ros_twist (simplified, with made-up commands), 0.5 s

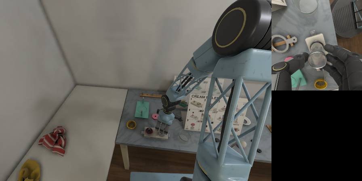R 502 22 948, -1 0 -100, -90 43 1, 44, tips 0 -33 176, 30 28 177, 0 34 178, -30 28 177. Base. Camera 24 206 1737, 73 2 -68, 3 -100 0

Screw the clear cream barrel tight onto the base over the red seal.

twist: {linear: {x: 0.000, y: 0.002, z: 0.000}, angular: {x: -0.01, y: 0.00, z: -1.59}}
gripper: {position: 0.029}
thumb: {thumb_x: 0.000, thumb_y: 0.003, thumb_z: -0.001}
index: {index_x: 0.000, index_y: -0.005, index_z: 0.000}
middle: {middle_x: 0.000, middle_y: -0.005, middle_z: 0.000}
ring: {ring_x: 0.000, ring_y: -0.006, ring_z: 0.000}
cmd_vel: {linear: {x: 0.000, y: 0.000}, angular: {z: 0.000}}
